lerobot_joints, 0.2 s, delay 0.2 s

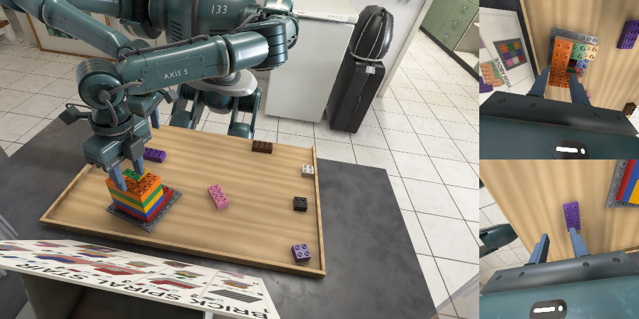R joints 107 25 -111 117 -81 71 -4, 355 -57 86, -1 0 -100, 100 4 -1, 41. L joints 102 3 -107 54 109 -85 126, 569 18 137, 0 0 -100, -98 21 0, 41. Torso joints 254. Base. Camera 872 296 549, -71 -13 -69, -25 96 8
{"right_j1.pos": 107.5, "right_j2.pos": 24.6, "right_j3.pos": -110.7, "right_j4.pos": 117.2, "right_j5.pos": -80.8, "right_j6.pos": 71.3, "right_j7.pos": -4.1, "right_grip.pos": 37, "left_j1.pos": 102.1, "left_j2.pos": 3.2, "left_j3.pos": -106.8, "left_j4.pos": 53.8, "left_j5.pos": 109.2, "left_j6.pos": -84.8, "left_j7.pos": 125.6, "left_grip.pos": 37, "t1.pos": 254.1, "forward.pos": 0.0, "left.pos": 0.0, "turn_left.pos": 0.0}

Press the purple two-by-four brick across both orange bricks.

{"right_j1.pos": 104.6, "right_j2.pos": 21.6, "right_j3.pos": -112.6, "right_j4.pos": 109.6, "right_j5.pos": -82.0, "right_j6.pos": 69.6, "right_j7.pos": -8.6, "right_grip.pos": 37, "left_j1.pos": 103.3, "left_j2.pos": 18.9, "left_j3.pos": -107.8, "left_j4.pos": 66.8, "left_j5.pos": 106.6, "left_j6.pos": -83.5, "left_j7.pos": 109.2, "left_grip.pos": 37, "t1.pos": 254.2, "forward.pos": 0.0, "left.pos": 0.0, "turn_left.pos": 0.0}
